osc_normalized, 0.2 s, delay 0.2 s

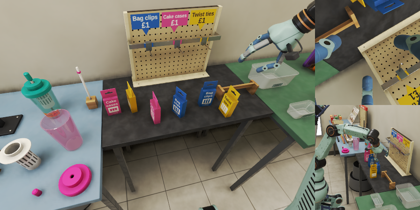R 492 -258 236, 40 30 -87, 68 53 50, 82, tips 0 -49 146, 42 24 146, -43 25 146. Base. Camera 85 191 517, 67 -16 -72, -24 -97 0

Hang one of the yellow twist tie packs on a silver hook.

[-0.047, -0.008, -0.101, -0.001, -0.008, 0.226, -0.15, 0.000, 0.000, 0.000, 0.000, 0.000, 0.000, 0.000, 0.000, 0.000, 0.000, 0.000, 0.000]
